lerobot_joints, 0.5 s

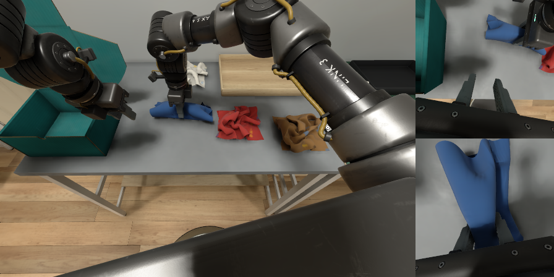R joints 102 -4 -118 67 -68 23 90, 595 -34 32, 0 0 -100, 95 -32 0, 33. L joints 119 28 -105 125 -65 2 -12, 487 125 164, 29 -21 -94, -36 -93 10, 34. Torso joints 629. Base. Head -14 55. Camera 120 -17 514, 56 -14 -82, -24 -97 0
{"right_j1.pos": 102.5, "right_j2.pos": -3.8, "right_j3.pos": -118.1, "right_j4.pos": 66.5, "right_j5.pos": -68.2, "right_j6.pos": 22.6, "right_j7.pos": 90.1, "right_grip.pos": 30, "left_j1.pos": 119.2, "left_j2.pos": 28.4, "left_j3.pos": -104.5, "left_j4.pos": 125.3, "left_j5.pos": -64.7, "left_j6.pos": 2.4, "left_j7.pos": -11.9, "left_grip.pos": 31, "t1.pos": 628.7, "forward.pos": 0.0, "left.pos": 0.0, "turn_left.pos": 0.0, "pan.pos": -13.9, "tilt.pos": 55.1}

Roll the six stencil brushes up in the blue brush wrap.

{"right_j1.pos": 107.5, "right_j2.pos": -3.4, "right_j3.pos": -117.0, "right_j4.pos": 69.0, "right_j5.pos": -69.7, "right_j6.pos": 23.9, "right_j7.pos": 90.5, "right_grip.pos": 17, "left_j1.pos": 119.1, "left_j2.pos": 28.4, "left_j3.pos": -104.6, "left_j4.pos": 125.3, "left_j5.pos": -64.7, "left_j6.pos": 2.3, "left_j7.pos": -11.9, "left_grip.pos": 31, "t1.pos": 629.2, "forward.pos": 0.0, "left.pos": 0.0, "turn_left.pos": 0.0, "pan.pos": -13.9, "tilt.pos": 55.1}
